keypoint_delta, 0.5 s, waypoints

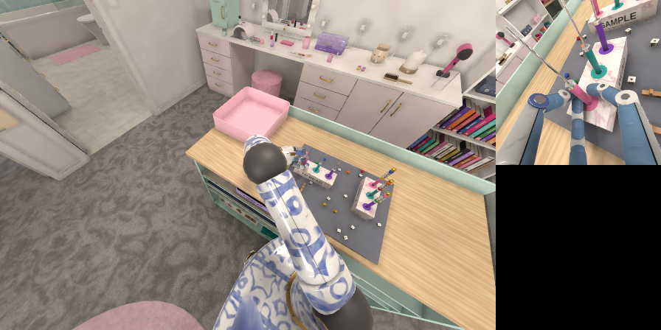R 270 638 458, 90 43 6, -35 79 -50, 12, tips 0 -13 147, 21 10 146, -5 2 145. Base. Camera 715, 0 83 56, 100 0 0

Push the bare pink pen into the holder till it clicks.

R486496502504491505497507495t500498500i503501500m492508499 B500500500
